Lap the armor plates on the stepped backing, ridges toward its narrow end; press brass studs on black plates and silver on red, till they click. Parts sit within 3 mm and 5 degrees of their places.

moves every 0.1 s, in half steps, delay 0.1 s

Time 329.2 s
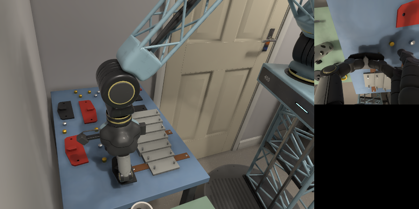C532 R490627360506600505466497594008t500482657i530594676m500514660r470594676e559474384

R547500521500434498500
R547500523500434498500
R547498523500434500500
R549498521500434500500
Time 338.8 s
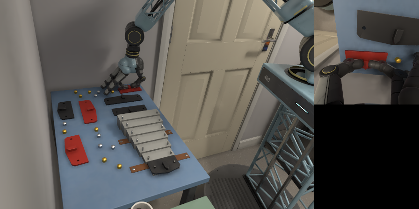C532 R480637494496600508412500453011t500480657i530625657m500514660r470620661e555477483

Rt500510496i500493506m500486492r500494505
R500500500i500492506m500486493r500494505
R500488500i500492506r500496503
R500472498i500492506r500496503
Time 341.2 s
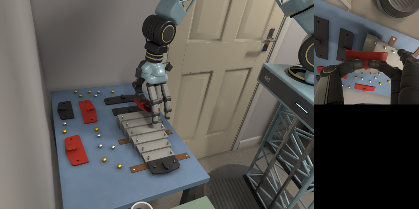C532 R502616426494600495569500428008t500482657i530595676m500513659r470595676e567461479

R528500414498436500500
R527500416500436500500
R526500414500434500500
R528502414498434498500
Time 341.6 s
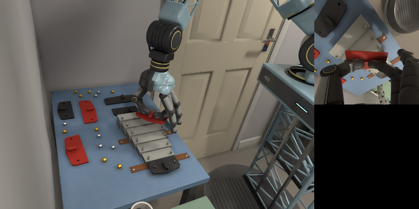C532 R508616408497600493595500469008t500482657i530595676m500513659r470595676e562465478

R529510418498436498500e458542487
R525520423500438500500e453546479
R522532431500446500500e453548473
R518540444500456500500e457546473
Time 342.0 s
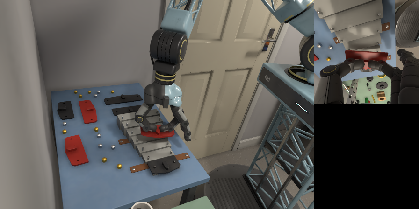C532 R514618391501600492599500517008t500482657i530595676m500513659r470595676e553473474

R512538462498470500500
R508532479498482500500
R505518491500492500500
R502508498
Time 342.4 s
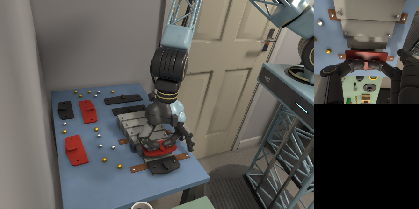C532 R517626382504600492591500541008t500482657i530595676m500513659r470595676e546482470

R500502500
hold
hold
hold
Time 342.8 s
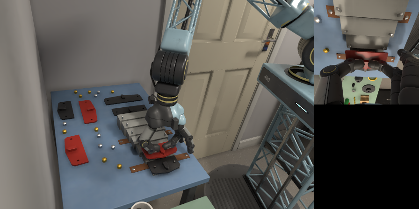C532 R517627381504600493591500542008t500482657i530595676m500513659r470595676e545482469

hold
R500502500
R500504500498500500500
R502506500
R502508500498500498500
R500508498
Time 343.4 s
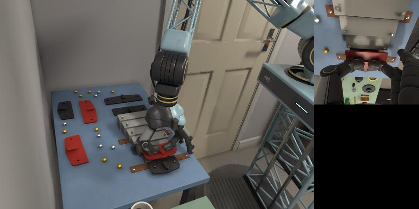C532 R517628381503600492591500542008t500482657i530595676m500513659r470595676e545483469

R500508500
R500508500
R500508500
R500508500
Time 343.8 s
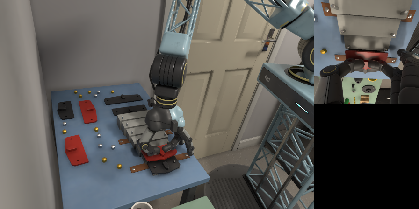C532 R517630381504600491591500542008t500482657i530595676m500513659r470595676e544485469

R500508500
R500508500
R500508500
R500506500t500504498m500492496
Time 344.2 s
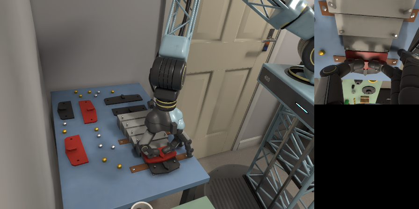C532 R517632381504600491591500542008t500482657i530595676m500513659r470595676e543486469

Rt500500501m500499500
Rt500499500m500501500
hold
Rt500499499m500500499
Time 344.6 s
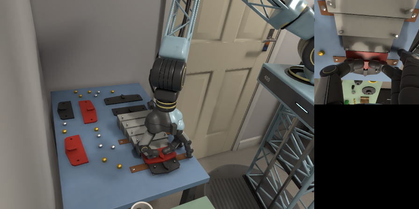C532 R517632381504600491591500542010t500482658i530595676m500515660r470595676e543486469

R500502500500500500500t500498499m500500499
Rt500497500m500501500
Rt500497500
Rm500502500
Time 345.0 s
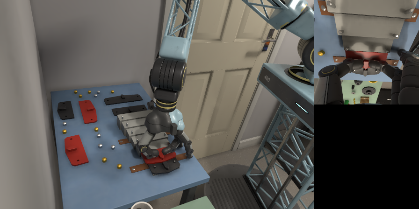C532 R517632381504600491591500542013t500479657i530595676m500515659r470595676e543486469

hold
Rm500502500
Rt500499501
hold
R500494500t500495501i500507497m500506500r500507497
R502482500t500493501i500516492m500508500r500516491
R500460502t500496501i500517491m500505501r500517491
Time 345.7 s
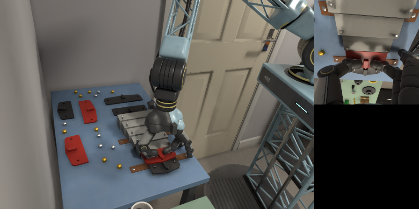C532 R517631381504600491591500542020t500476657i530598675m500520659r470598675e543485469

R494438505500504500500t500500501i500516490m500501501r500516490e527470521
R479434512500510500500i500514489r500514490
R460446523498518500500i500512491r500512491
R439466533498530498500i500508493
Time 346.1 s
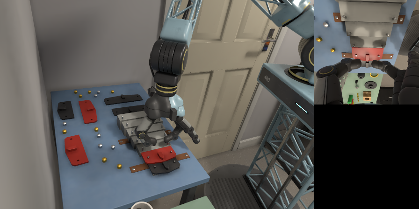C532 R514619383503600491593501537025t500475658i530618662m500523660r470618662e548479472

R421486545498540498500
R404498555498546500500r500501499
R396500560498548500500i500501499
R392500563498548500500e492522519
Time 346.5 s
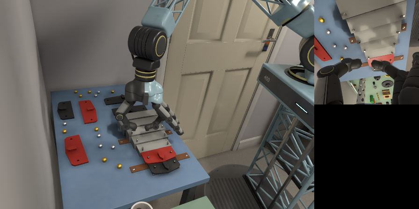C532 R496616393501599489600500507024t500475658i530624657m500523660r470624658e550479477

R392500563498548502500e490524515
R392500563498550502500e489522509
R392498561498550502500e486524502
R392500561498548502500e483526496
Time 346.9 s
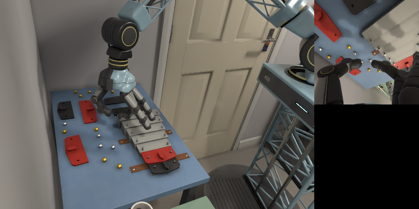C532 R473616407497599487596499471024t500475658i530624657m500522660r470624657e548484481

R392500561500548502500e481528492
R394500560500548504500
R394500560498548504500
R394504560498548504500
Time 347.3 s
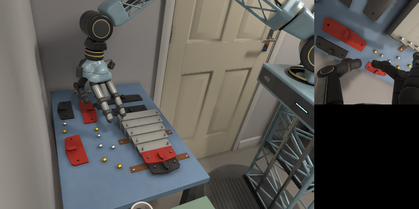C532 R450616421492599489579499439024t500475658i530624657m500522660r470624657e544491480

R394514558500550504500
R405526551500546504500
R420538541500538504500
R441540533500528504500
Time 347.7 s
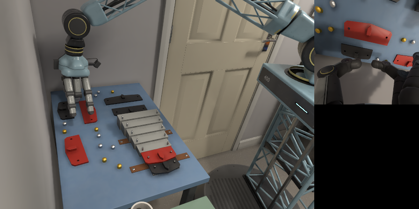C532 R428620433488599491553499415024t500475658i530624657m500522660r470624657e537502475

R462536520502518504500
R481526508502510502500
R494514501
R500508500
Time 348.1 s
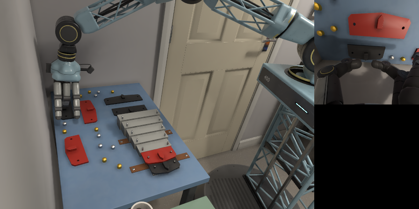C532 R421627437486599493542499409024t500475658i530624657m500522660r470624657e532511471

R502502500500500502500
hold
hold
hold
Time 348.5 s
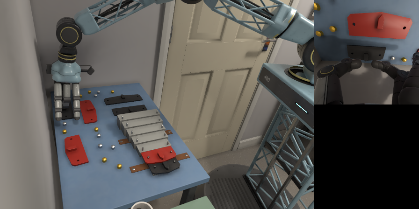C532 R421628437486599493542500409024t500475658i530624657m500522660r470624657e532511471

hold
R498510500t500503500m500497500
R498522500t500503498i500499501m500496498r500499501e496518504
R498530498t500501500i500501500m500499500r500500499e494522503
R498526500t500501499m500498499r500500499e496518500
R500524500t500504498i500495504m500492497r500496503
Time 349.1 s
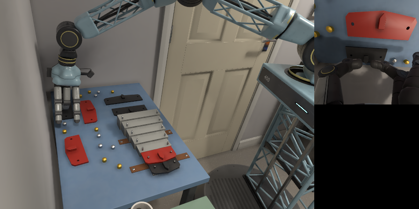C532 R421632437486599493542500409019t500477657i530624657m500520659r470624658e531514472

R502524500t500502501i500499500m500498501r500501499
R500518500t500504501i500501499m500497502
R500512500t500503501m500498502r500503498
Rt500504500m500496500
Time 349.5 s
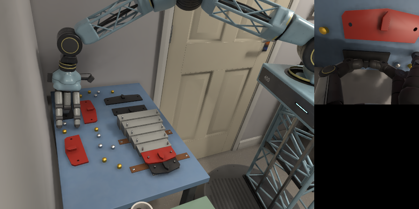C532 R421637437486599493542500409013t500480658i530623658m500516660r470623658e531517471

Rt500500499m500498499
R502506498t500504498i500495505m500492496r500494505
Rt500507496i500493506m500486492r500493506
Rt500509496i500493506m500485492r500493506
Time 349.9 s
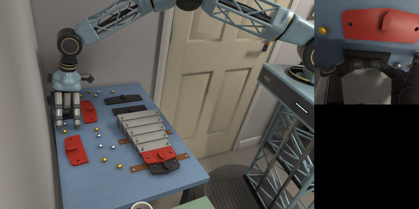C532 R421637437485599493542500409010t500481657i530624657m500514659r470624657e531517471

Rt500509496i500492506m500485492r500492506
R500500500i500492506r500492506
R500490500t500509496m500485492r500492506
R502474500i500492506r500492505
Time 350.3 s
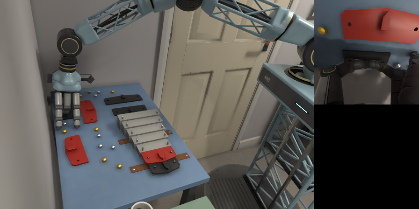C532 R421637437486599493542500409008t500482657i530618662m500513659r470614665e531518471

R506446497500496502500i500492505r500492505
R513422492500492500500i500492505r500492505
R532416484500482500500i500492505r500492505
R553424474500472500500i500492505
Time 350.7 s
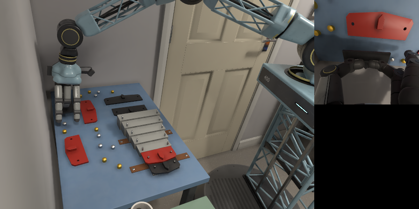C532 R422626436486599493544500410008t500482657i530608669m500513659r470605671e533510472

R578444461500460500500i500492504e538434534
R597468453500452498500e541444538
R610488445500446498500e538452536
R618496442500444498500i500496502e536458532
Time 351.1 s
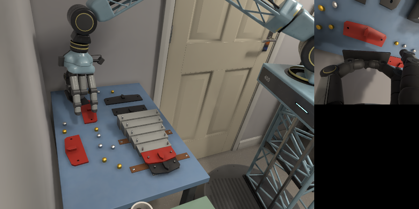C532 R438614428487599489567501426008t500482657i530599675m500513659r470599675e541495479

R620500440500444498500e531464529
R620502440500444498500e527472525
R620500440500444496500
R620500440500444496500
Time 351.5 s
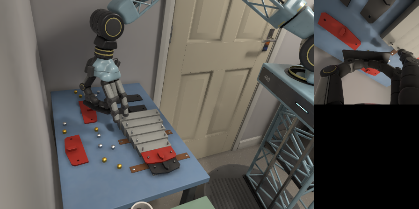C532 R463614415492599486591501459008t500482657i530595676m500513659r470599675e549486484

R620500440500444498500
R620504440500442498500
R616510440500444496500e505500506
R610520443500446496500e494510503
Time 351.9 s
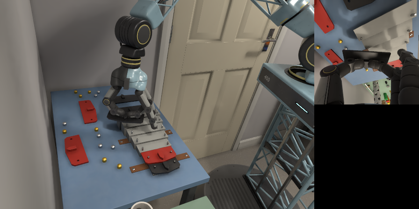C532 R489614402499599485600501500008t500482657i530595676m500513659r470599675e553481485

R595534451500452498500
R578540461500460498500
R553538472498472498500
R530532484498484498500
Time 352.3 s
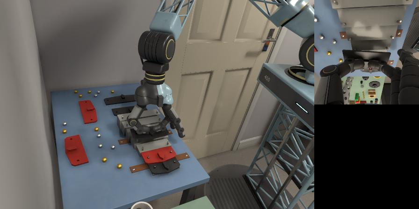C532 R509620392505599486594500535008t500482657i530595676m500513659r470599675e551483484

R515520494500492498500
R504510498
hold
hold
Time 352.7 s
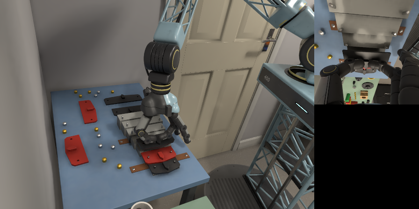C532 R514625389507599486590500543008t500482657i530595677m500513659r470599675e548486482

hold
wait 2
R500500500
R500504500498502500500
R500508498
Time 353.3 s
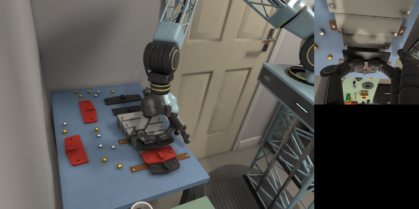C532 R513625389507599485591500542008t500482657i530595677m500513659r470599675e548486483

R500508500
R500508498
R500508500
R500508500
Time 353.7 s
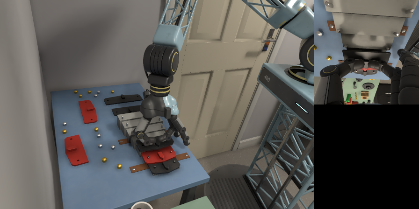C532 R513627389507599485591500542008t500482657i530595677m500513659r470599675e548487483

R500508500
R500508500
R500508502
R500508502
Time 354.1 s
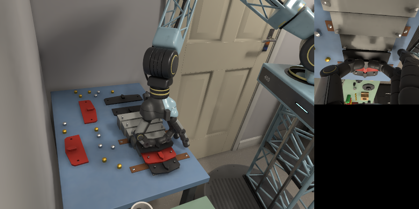C532 R513629389507599485591500542008t500482657i530595677m500513659r470599675e547488482

R500508500
Rt500505498m500492496
R500502500t500500499m500499500
Rt500499500m500501500
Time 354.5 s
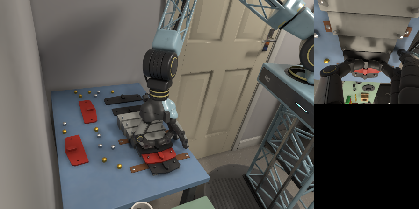C532 R513631389507599485591500542008t500482657i530595677m500513659r470599675e546489482

hold
Rt500499499m500500499
Rm500501499
Rt500498499m500502499
Rt500498500
Ri500502499m500501500r500502499
Rt500500501i500516492m500501501r500513492
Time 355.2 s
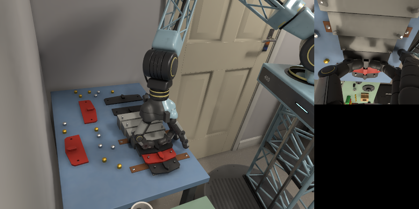C532 R513631389507599485591500542014t500479656i530595676m500517659r470599675e546489482

Ri500522487m500501501r500515491
Ri500520487r500514491
Ri500510492r500511492
R500494500t500497500i500509493m500504500
